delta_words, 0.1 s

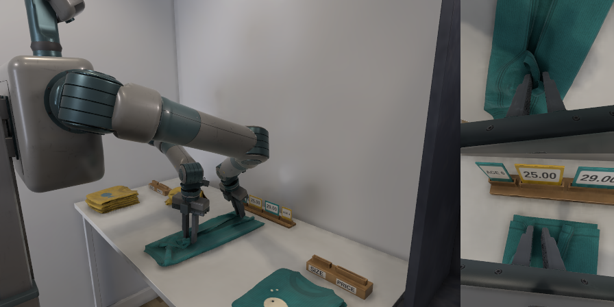R 34 552 1228, 21 89 41, 65 18 -73, 17. L -160 546 999, -8 99 8, 91 10 -39, 23. Base. Camera 582, 0 22 98, 100 2 0

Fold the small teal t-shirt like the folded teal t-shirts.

R right 9 near 9 tipnear 5 tipright 4 L right 14 down 1 near 12 tipnear 2 tipright 2 B500500500
